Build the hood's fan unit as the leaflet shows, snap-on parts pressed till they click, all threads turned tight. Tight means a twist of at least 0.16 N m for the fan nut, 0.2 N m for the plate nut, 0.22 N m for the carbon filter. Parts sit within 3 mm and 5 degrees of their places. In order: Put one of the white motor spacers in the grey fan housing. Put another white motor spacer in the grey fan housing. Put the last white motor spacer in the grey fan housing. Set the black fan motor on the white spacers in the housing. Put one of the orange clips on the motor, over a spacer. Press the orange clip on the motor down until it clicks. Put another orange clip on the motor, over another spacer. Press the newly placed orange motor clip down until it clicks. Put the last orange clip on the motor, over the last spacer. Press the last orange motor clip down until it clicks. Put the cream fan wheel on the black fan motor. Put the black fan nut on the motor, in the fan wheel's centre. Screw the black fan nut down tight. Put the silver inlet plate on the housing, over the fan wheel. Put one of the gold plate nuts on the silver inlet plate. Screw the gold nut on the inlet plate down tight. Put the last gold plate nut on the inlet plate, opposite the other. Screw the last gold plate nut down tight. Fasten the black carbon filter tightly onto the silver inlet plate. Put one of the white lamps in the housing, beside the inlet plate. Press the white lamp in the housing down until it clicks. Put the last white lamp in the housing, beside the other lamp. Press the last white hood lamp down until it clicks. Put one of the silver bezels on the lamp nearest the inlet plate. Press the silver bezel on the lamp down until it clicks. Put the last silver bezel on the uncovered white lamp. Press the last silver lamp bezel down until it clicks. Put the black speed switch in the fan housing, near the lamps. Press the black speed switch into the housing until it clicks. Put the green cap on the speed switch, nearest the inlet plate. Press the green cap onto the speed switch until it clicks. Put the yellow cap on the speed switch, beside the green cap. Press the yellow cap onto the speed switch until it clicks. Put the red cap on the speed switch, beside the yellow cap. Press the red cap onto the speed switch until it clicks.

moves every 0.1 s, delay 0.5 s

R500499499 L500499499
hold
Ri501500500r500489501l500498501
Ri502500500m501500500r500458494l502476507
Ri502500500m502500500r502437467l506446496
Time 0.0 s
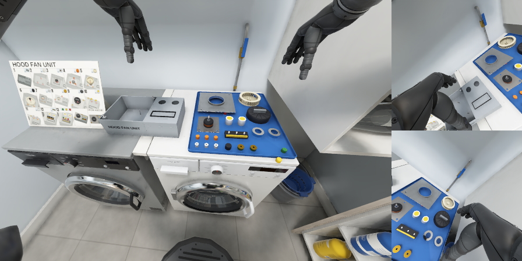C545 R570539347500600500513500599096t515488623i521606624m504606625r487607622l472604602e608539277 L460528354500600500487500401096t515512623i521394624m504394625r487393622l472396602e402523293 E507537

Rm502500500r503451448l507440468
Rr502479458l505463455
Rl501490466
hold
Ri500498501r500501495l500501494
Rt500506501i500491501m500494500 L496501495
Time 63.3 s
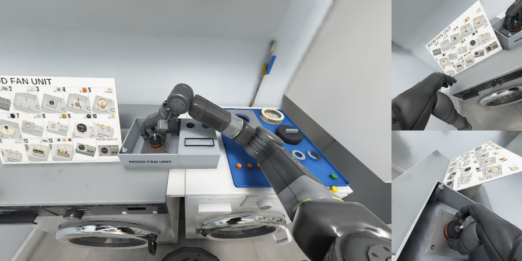C542 R465601340499600502402499522040t515519624i523574625m506573626r490543556l478541551e560583322 L378564255500600500525500403096t515512623i521394624m504394625r487393622l472396602e375561169 E480535

R501499499
hold
hold
hold
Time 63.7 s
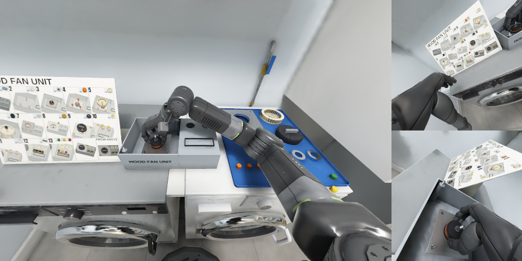C542 R465603340499600502402499522040t515519624i523574625m506573626r490543556l478541551e560584321 L378564255500600500525500403096t515512623i521394624m504394625r487393622l472396602e375561169 E480535

R501499499t502527493i499486497m500487496
R501498499t501509499i500495499m500495499
Rt500499500i500501500m500501500
Rt500499500m500501500
Rt500499500i499502500m500502500
Rt500499500i499502500m500502500
Rt500495500i500506500m500505500r500499501l500499501
Rr500497503l500499504
Rt500498500i501503500r500498506l500499503
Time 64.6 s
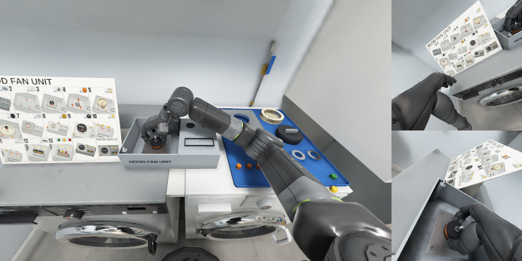C542 R465603340499600502402499522044t515516625i524575625m506575626r490543556l478541551e560584321 L378564256500600500525500403096t515512623i521394624m504394625r487393622l472396602e375561170 E480535

R501495500m500501499l501499506
R501487500t500501500i500499500r500500503l501499504e499490503
R502474500r500500502l501499504
R503463499500499500500t500501500r500500502
R507459498500497500500r500500502
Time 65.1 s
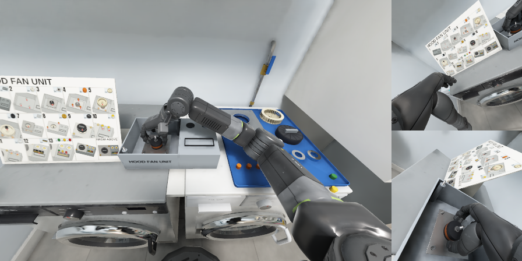C542 R465603340499600502402499522054t515512625i523581625m506580626r490540558l478540554e560584321 L378564256500600500525500403096t515512623i521394624m504394625r487393622l472396602e375561170 E480535

R513462496500494500500r500500502
R522470494500490500500t500505500i500494500m500495500r500500502
R531477492500485500500t500511500i500489500m500489500
R537484491500482500500t500512500i500488500m500488500
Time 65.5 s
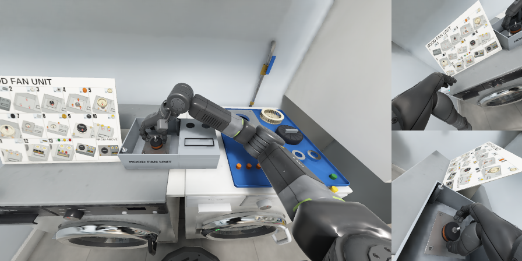C542 R465597340499600502402499522053t515513625i524580625m506581625r490540563l479539559e559579323 L378564256500600500525500403096t515512623i521394624m504394625r487393622l472396602e375561170 E480535

R541490490500480500500t500510500i500495500m500493500
R542494489499479500500t500504500i500496500m500495500
R543496489499479499500t500500499i500498500m500499500
R542496489499479499500t501508498i500493499m500495499r500500499l500500499
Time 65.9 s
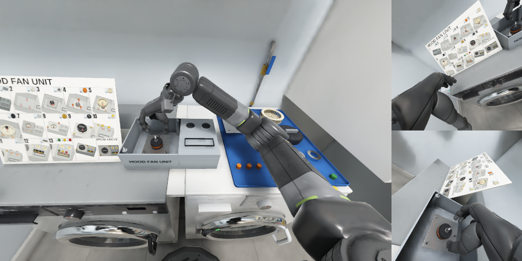C542 R471584339499600502401499512047t515516625i524577626m506578625r490540566l479539560e563574324 L378564256500600500525500403096t515512623i521394624m504394625r487393622l472396602e375561170 E480535

R542498489500479499500t500502500i500499500m500499500r499500500l500501500
R542500489499479499500t501508499i500496499m500497499r500500499l500500499
R543501490499479499500t500497501i500502501m500501501r500500501l500500501
R542503490499479499500
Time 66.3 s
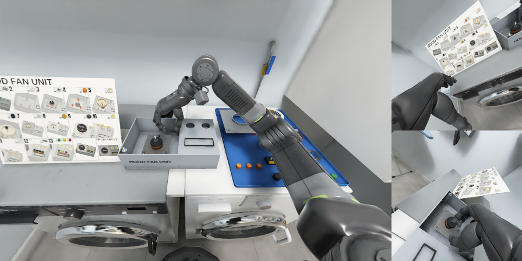C542 R486580335498600501401498485026t515526625i524567626m506567625r490540566l479539560e573574322 L378564256500600500525500403096t515512623i521394624m504394625r487393622l472396602e375561170 E480535

R543505489500479499500e525500489
R542507489500479500500i500501500e529494488
R543509489499479499500e531491486
R542510490499479499500e530489486
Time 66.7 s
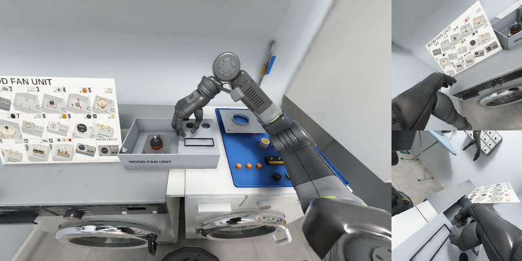C542 R501580330499600501409499459017t516532624i524563625m506564624r490540565l479539559e582576319 L378564256500600500525500403096t515512623i521394624m504394625r487393622l472396602e375561170 E480535

R541511490500479499500e530486484
R541512490500479499500e528487484
R542512489500479499500e526492483
R539513490499481499500e523494483
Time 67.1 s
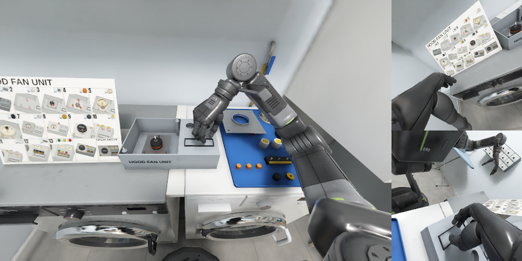C542 R517582326499600501424499435023t515528625i524566626m506566626r490540566l479539560e592574314 L378564256500600500525500403096t515512623i521394624m504394625r487393622l472396602e375561170 E480535

R533515491499484500500e520495484
R525518494500488500500
R516524496500492499500
R508524498500496499500
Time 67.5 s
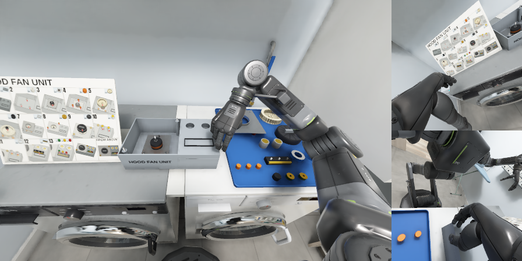C542 R533587322500600501445500416023t515528625i524566626m506566626r490540566l479539560e603570308 L378564256500600500525500403096t515512623i521394624m504394625r487393622l472396602e375561170 E480535

R503520499
R501513501
R500507501
R500504500
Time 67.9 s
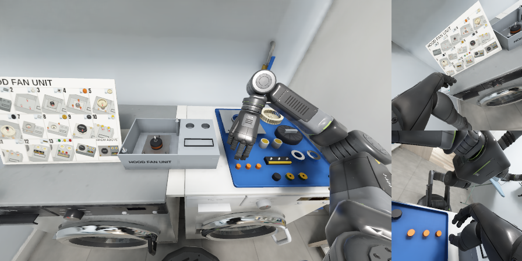C542 R545593319499600500463500407023t515528625i524566626m506566626r490540566l479539560e610569302 L378564256500600500525500403096t515512623i521394624m504394625r487393622l472396602e375561170 E480535

hold
hold
hold
hold
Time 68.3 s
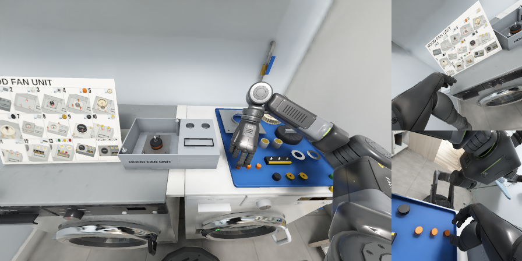C542 R546600319500600500465500406023t515528625i524566626m506566626r490540566l479539560e611571301 L378564256500600500525500403096t515512623i521394624m504394625r487393622l472396602e375561170 E480535

hold
R500500501
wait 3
Re501495500
Re502488500
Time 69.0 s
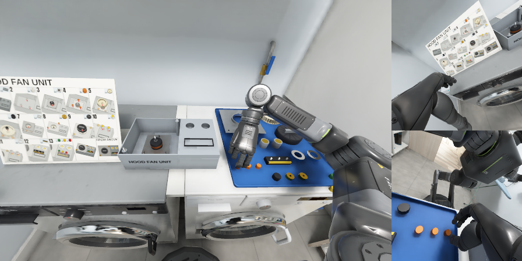C542 R546601319500600500465500406023t515528625i524566626m506566626r490540566l479539560e611571301 L378564256500600500525500403096t515512623i521394624m504394625r487393622l472396602e375561170 E480535

Re504481499
Re504479499
Re503480499
Re503482499
Re503481498
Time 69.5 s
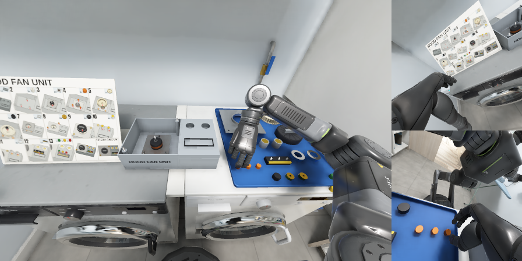C542 R546601319500600500465500406023t515528625i524566626m506566626r490540566l479539560e611570301 L378564256500600500525500403096t515512623i521394624m504394625r487393622l472396602e375561170 E480535

Re501481499
Re500480499
Re499482500
Re499483500
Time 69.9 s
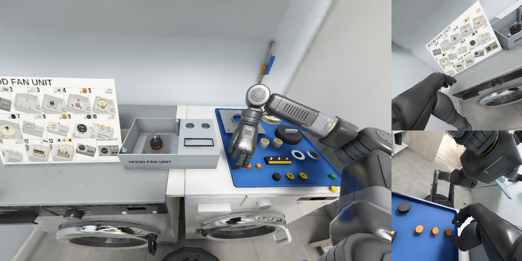C542 R546601319500600500465500406023t515528625i524566626m506566626r490540566l479539560e612562301 L378564256500600500525500403096t515512623i521394624m504394625r487393622l472396602e375561170 E480535

Re500483499
Re499482499
R500499500e498480499 Le501499499
Re497480499 Le499499499
